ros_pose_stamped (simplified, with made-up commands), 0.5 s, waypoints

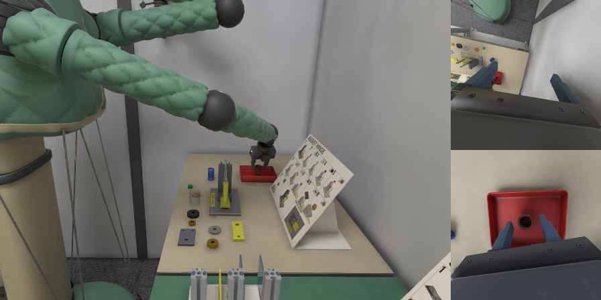R 791 328 57, -8 39 -92, 98 21 0, 53. L 302 578 640, 0 0 -100, 0 100 0, 110. Base. Camera 586 -992 602, 3 94 -33, 100 -2 3
right_pose: {position: {x: 0.7908, y: 0.3276, z: 0.0569}, orientation: {x: -0.615, y: -0.762, z: -0.126, w: 0.157}}
right_gripper: {position: 0.0534}
left_pose: {position: {x: 0.3017, y: 0.5782, z: 0.6404}, orientation: {x: 0.000, y: -1.000, z: 0.001, w: 0.001}}
left_gripper: {position: 0.1100}
base: {forward: 0.0000, left: 0.0000, turn_left: 0.000}

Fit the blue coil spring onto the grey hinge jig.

right_pose: {position: {x: 0.7340, y: 0.3159, z: 0.1141}, orientation: {x: -0.615, y: -0.762, z: -0.126, w: 0.157}}
left_pose: {position: {x: 0.3018, y: 0.5779, z: 0.6405}, orientation: {x: 0.000, y: -1.000, z: 0.001, w: 0.001}}
